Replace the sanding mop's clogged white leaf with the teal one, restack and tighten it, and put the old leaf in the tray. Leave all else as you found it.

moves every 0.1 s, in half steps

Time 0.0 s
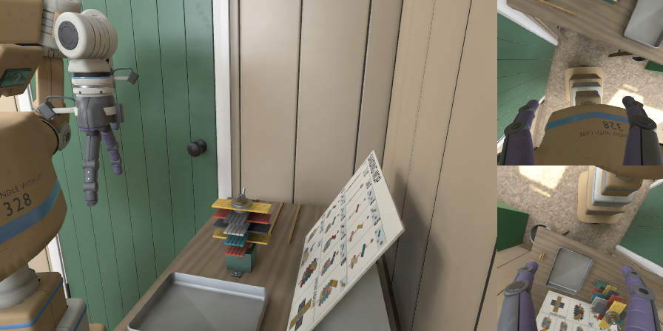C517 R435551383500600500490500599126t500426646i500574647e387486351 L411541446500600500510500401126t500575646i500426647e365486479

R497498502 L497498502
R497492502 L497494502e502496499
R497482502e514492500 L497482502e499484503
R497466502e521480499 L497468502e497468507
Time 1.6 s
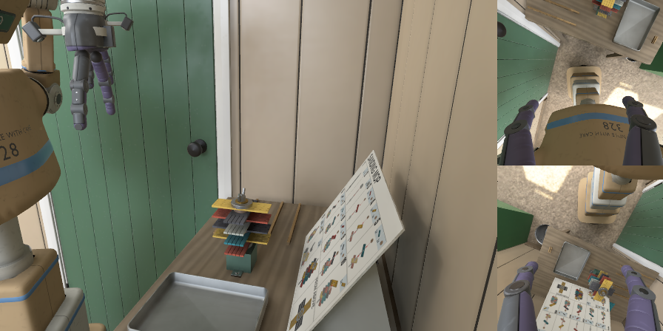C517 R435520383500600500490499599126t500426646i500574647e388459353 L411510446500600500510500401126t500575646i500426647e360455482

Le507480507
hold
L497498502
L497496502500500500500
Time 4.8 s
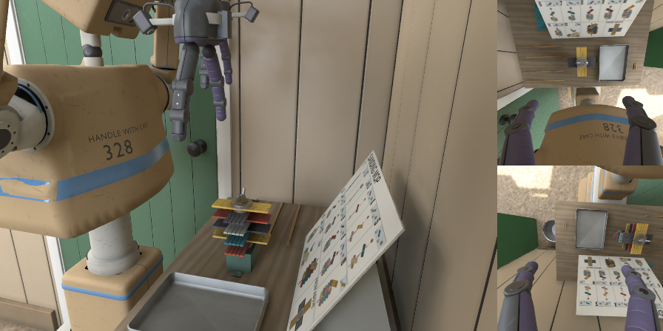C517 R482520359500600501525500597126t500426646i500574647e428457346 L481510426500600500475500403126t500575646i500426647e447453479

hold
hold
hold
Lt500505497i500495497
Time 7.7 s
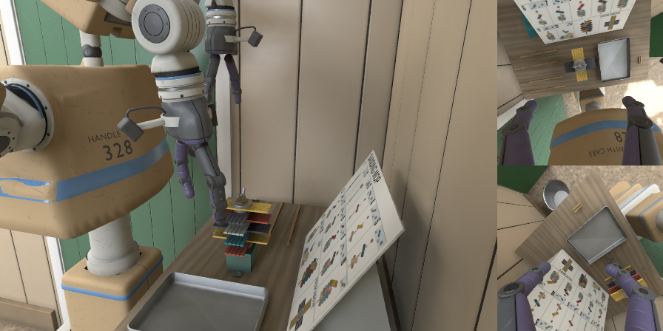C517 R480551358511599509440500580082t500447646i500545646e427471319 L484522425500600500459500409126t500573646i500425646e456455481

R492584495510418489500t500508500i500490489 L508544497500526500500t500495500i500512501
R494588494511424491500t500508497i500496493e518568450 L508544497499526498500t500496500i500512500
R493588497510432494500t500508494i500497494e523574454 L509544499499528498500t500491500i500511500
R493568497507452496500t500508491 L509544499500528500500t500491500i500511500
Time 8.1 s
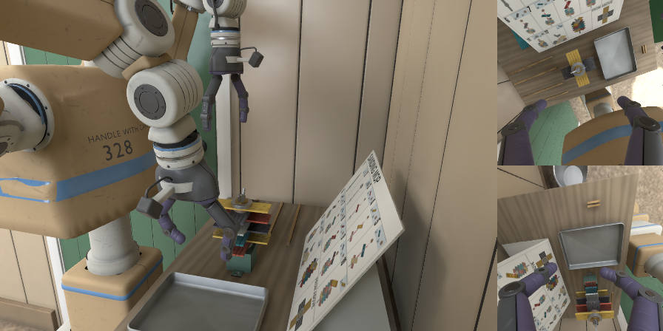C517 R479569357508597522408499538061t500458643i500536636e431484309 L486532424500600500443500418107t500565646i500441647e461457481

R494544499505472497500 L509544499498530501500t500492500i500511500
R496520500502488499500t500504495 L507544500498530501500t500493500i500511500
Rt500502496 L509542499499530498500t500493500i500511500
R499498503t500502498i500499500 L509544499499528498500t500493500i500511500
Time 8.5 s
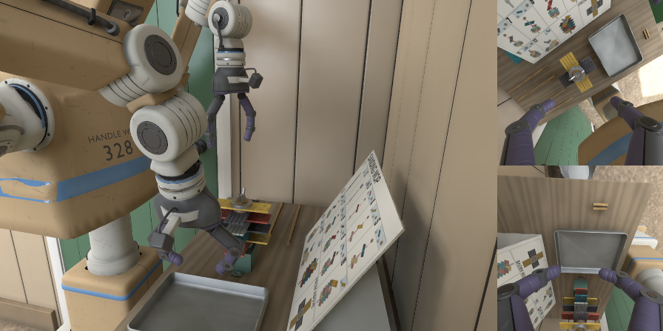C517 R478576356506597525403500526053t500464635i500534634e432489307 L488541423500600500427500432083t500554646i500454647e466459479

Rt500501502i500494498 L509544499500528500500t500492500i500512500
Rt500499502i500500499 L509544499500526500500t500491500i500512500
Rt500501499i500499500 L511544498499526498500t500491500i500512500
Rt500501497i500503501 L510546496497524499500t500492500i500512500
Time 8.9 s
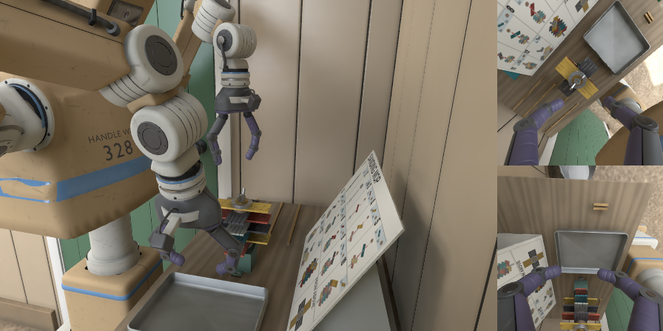C517 R479576356506597525403500526051t500465636i500532633e432489307 L491551422500600501415500447058t500543646i500468647e469462476

L508544497498522501500t500490500i500513500
L507540500500520500500t500488500i500506500
L507536500499516498500t500488500i500505500
L504532500499512498500t500487500
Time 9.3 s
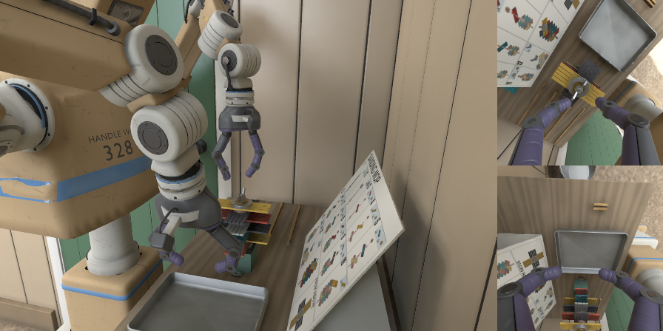C517 R479576356506597525403500526052t500466633i500534633e432489307 L493560421500600500408500460034t500530646i500479647e473466473

L501526502500510500500t500497499i500506498
L499518503500508500500t500491497i500516494
L499512503t500496499i500504499
L499506503t500490498i500510497
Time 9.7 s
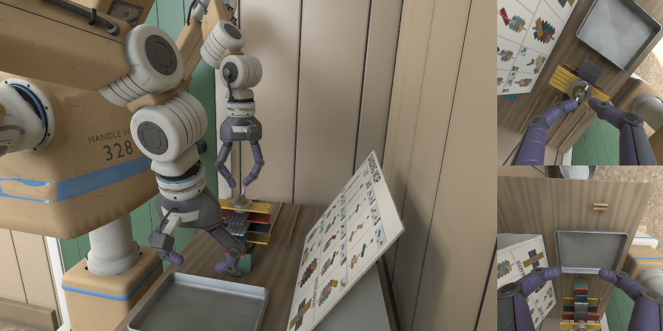C517 R479576356506597525403500526052t500466633i500534633e432489307 L493565421500600500406500465013t500520644i500490644e475468472

Lt500500502i500491503
hold
L497496502
Lt500501500
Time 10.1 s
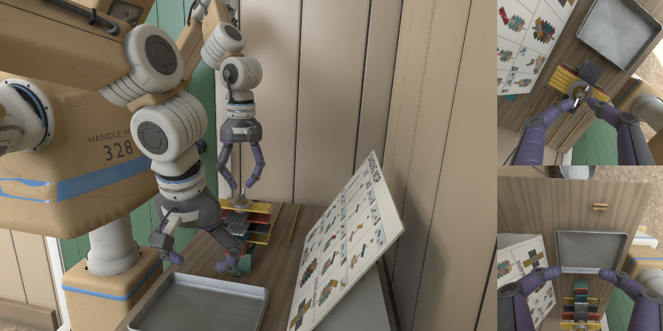C517 R479576356506597525403500526052t500466633i500534633e432489307 L493565421500600500406500465019t500519646i500483646e475468471

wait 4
R498496504
R496494505 L497496507
hold
hold
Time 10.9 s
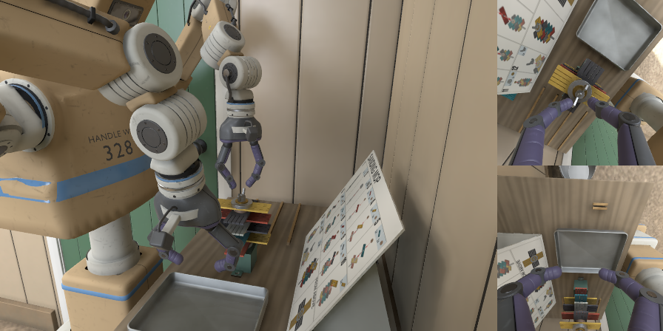C517 R478575356506597525403500526052t500466633i500534633e432488307 L493565421500600500406500465022t500519646i500481646e475468472

R499496503
hold
hold
L498508501
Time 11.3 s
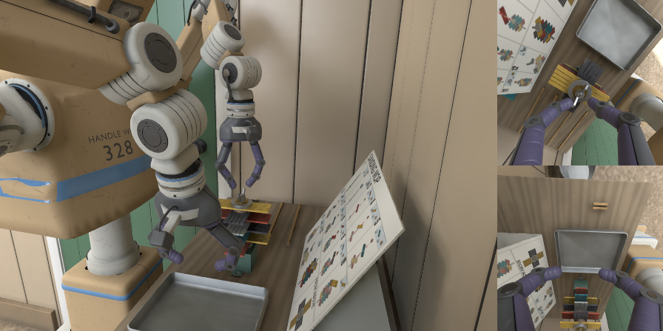C517 R479575356506597525403500526052t500466633i500534633e432488307 L493565421500600500406500465022t500519646i500481646e475468472

L498520501
L499528503
L498528504499496498500e523520495
L498518504499462498500e530524502
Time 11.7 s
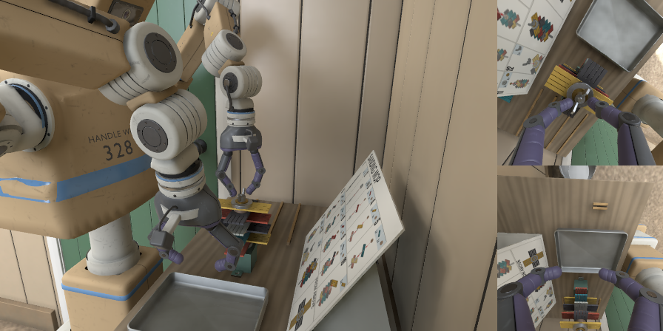C517 R479575356506597525403500526052t500466633i500534633e432488307 L493570421500600500407500464022t500519646i500481646e477471471

L497506502498422501500
L498498501498396501500
L498498501500392500500
L498498504502392499500
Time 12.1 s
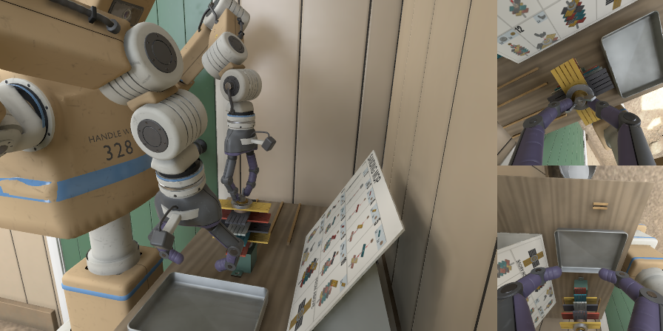C517 R479575356506597525403500526052t500466633i500534633e432488307 L493571421500600500446500416023t500520646i500480647e483475472

L498498504500394500500i500501500
L498498504500428500500
L498498504500472500500
hold
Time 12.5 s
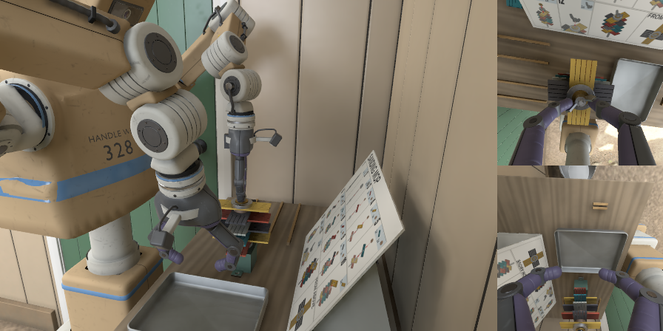C517 R479575356506597525403500526052t500466633i500534633e432488307 L493571421500600500494500400023t500520646i500480647e485477473

Li500501500
L498498504t500504500i500496500
L496498517t500518500i500482500
L496498531500498500500t500523499i500477499
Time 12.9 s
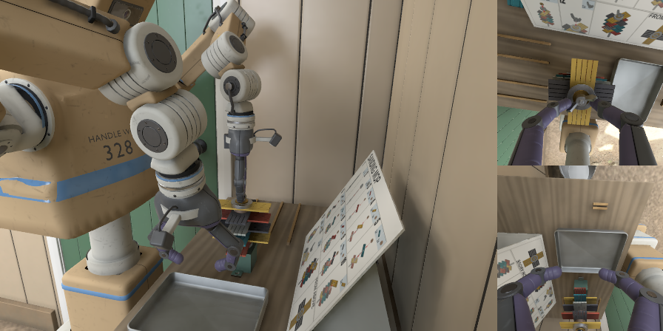C517 R479575356506597525403500526052t500466633i500534633e432488307 L493571422500600500494500400035t500527646i500475647e486477474

L505498530500492500500t500515499i500483499
L513498517500486500500t500503500i500494500
L523498521500482500500i500501500
L527498535502482499500t500496500
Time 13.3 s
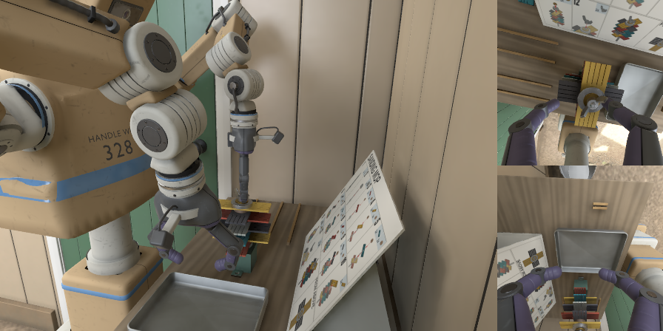C517 R478575356506597525403500526052t500466633i500534633e432488307 L495571427500600500503500400064t500541646i500460647e487477478

L511498547502482499500e506494536
L485498555500480500500t500496500e503490543
L457496541500480500500
L441496519500482500500t500495500
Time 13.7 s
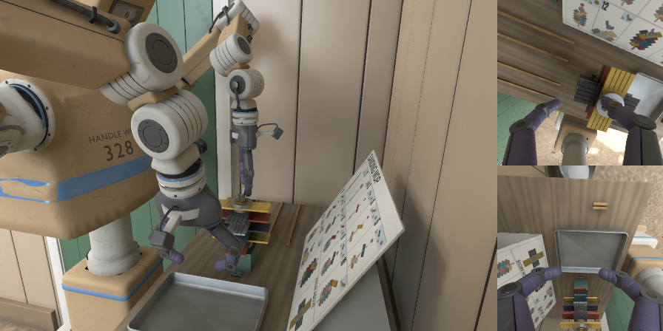C517 R479575357506597525403500526052t500466633i500534633e432488307 L494571436500600500517500401062t500540646i500462646e488475486

L440496488500484500500
L451498465500482500500t500497500
L477498448501482502500
L503498446501482502500t500502500
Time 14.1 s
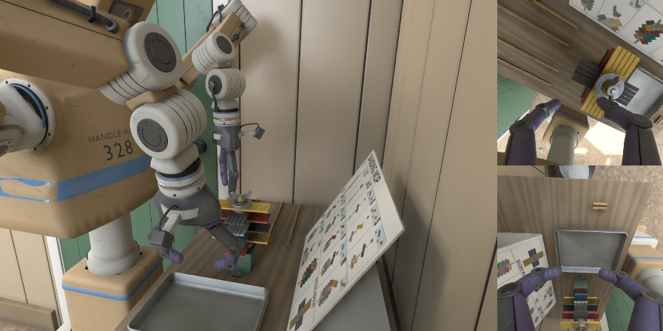C517 R478575357506597525403500526052t500466633i500534633e432488307 L485571430500600500529500404056t500534646i500462646e487475480

L529498463500482500500
L544498487499482498500t500505500
L543498515497482499500t500505500
L533498541500482500500t500505500
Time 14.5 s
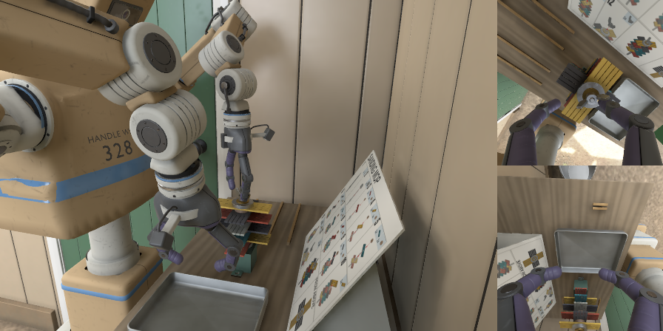C517 R478575356506597525403500526052t500466633i500534633e432488308 L492571425500600500541500409059t500537646i500462646e487478477

L505498553500480500500
L478496552500480500500
L453496534500482500500e498490523
L441496511500482500500t500496500
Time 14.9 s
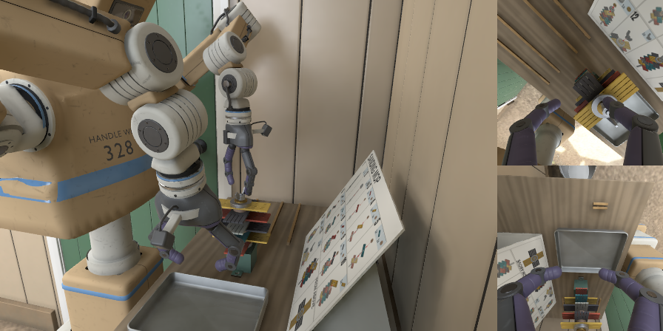C517 R479575357506597525403500526052t500466633i500534633e432488307 L490571434500600500553500415065t500543646i500462646e489477485

L442498480500482500500t500495500
L456498457500482500500t500495500
L483498444501482502500t500496500
L511498446501482502500
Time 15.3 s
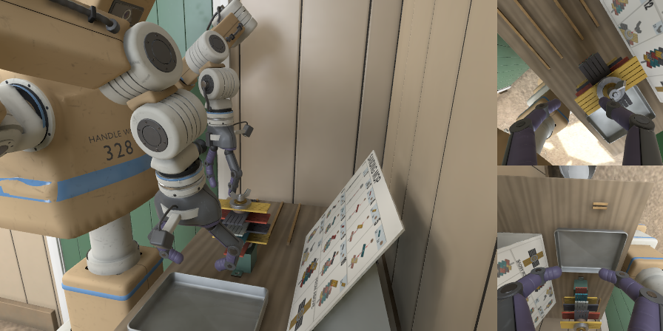C517 R478575357506597525403500526052t500466633i500534633e432488307 L482571428500600501564500423058t500536646i500462646e487477478

L534498464498482501500
L547498489497482499500t500503501
L543498520499482498500t500505501
L530498543500482500500
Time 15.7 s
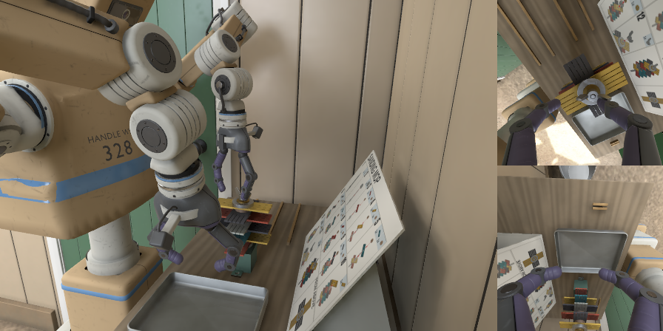C517 R479575356506597525403500526052t500466633i500534633e432488308 L490571424500600500574500432057t500536646i500462646e488479476

L502498551500482500500t500505500
L477498550500480500500
L474496533
L485496517502494499500t500497499
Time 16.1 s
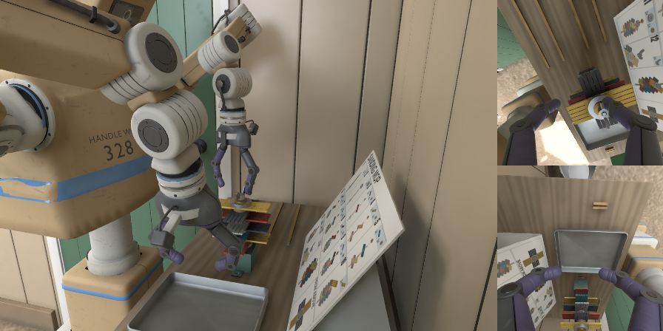C517 R479575357506597525403500526052t500466633i500534633e432488307 L488570432500600500581500441064t500543646i500462646e490478484

Lt500496499
L498498501500500500500t500495499
Lt500495500
L495498503
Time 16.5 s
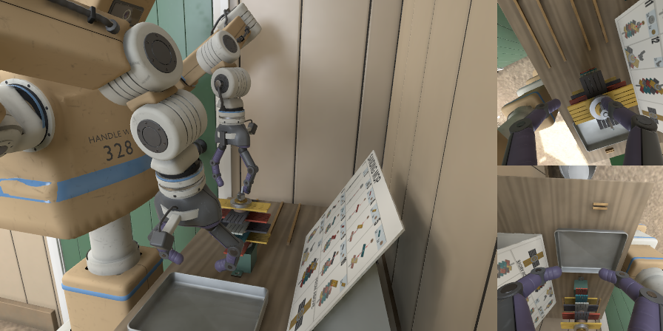C517 R479575356506597525403500526052t500466633i500534633e432488307 L488570432500600500581500442062t500540646i500462646e490478484

L473498498500494500500t500496500
L450498489500486500500e492496479
L450498470500482500500t500496500e488498463
R497498502 L464498451498482501500e485504450
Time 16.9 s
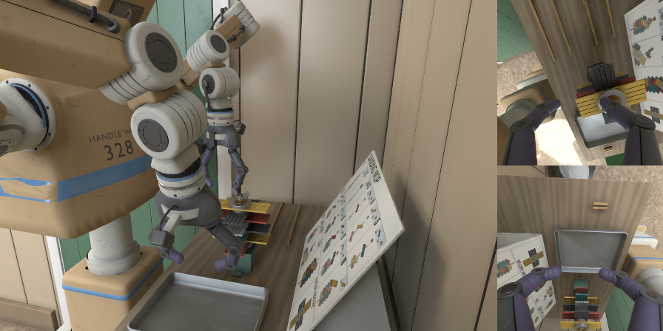C517 R479575357506597525403500526052t500466633i500534633e432488307 L481570430501600500586500449060t500538646i500462646e488477479

L493498445498482501500
L519498448498482501500
L542498469500482500500t500501500
L552498496500482500500t500503500
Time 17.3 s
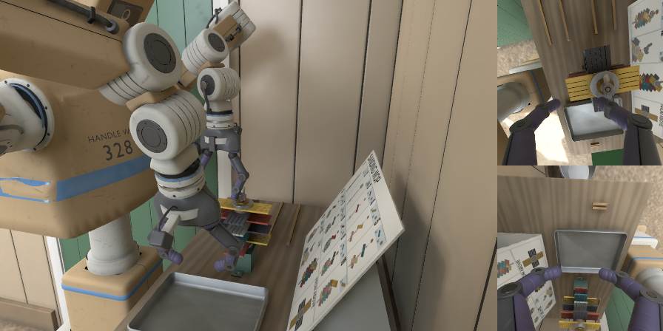C517 R478575356506597525403500526052t500466633i500534633e432488307 L482570420500600500591500459055t500534646i500462646e486479471

L542498525499482498500t500505500
L525498546499482498500t500506500
L497496552500482500500t500505500
L470496545500480500500
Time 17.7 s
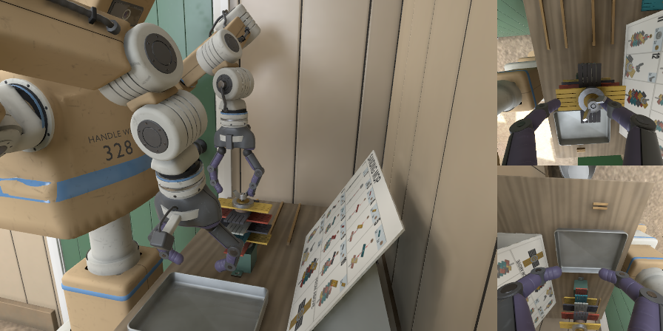C517 R479575357506597525403500526052t500466633i500534633e432488308 L489570426500600500596500472062t500540646i500462646e489480478

L449498521500480500500
L442498494500482500500
L452498466501482502500t500497500
L472498449501482502500t500495501
